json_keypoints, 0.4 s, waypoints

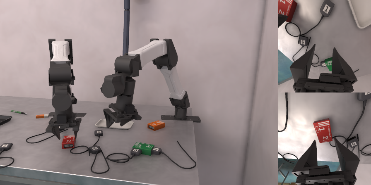R 417 -161 43, 0 1 -100, -21 98 1, 56. L 374 11 80, -6 -15 -99, -60 79 -9, 56. Camera 1211 153 411, -97 -6 -24, -6 100 1
{"right": {"points": [416.7, -162.4, 163.0, 425.0, -198.7, 42.7, 408.7, -124.0, 43.3]}, "left": {"points": [381.2, 28.9, 198.1, 351.4, 40.8, 76.4, 397.2, -19.3, 83.0]}}

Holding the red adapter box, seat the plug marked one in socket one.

{"right": {"points": [416.6, -160.9, 143.0, 422.8, -185.9, 22.7, 410.7, -132.8, 23.3]}, "left": {"points": [381.4, 28.5, 198.5, 351.7, 40.3, 76.8, 397.5, -19.8, 83.4]}}
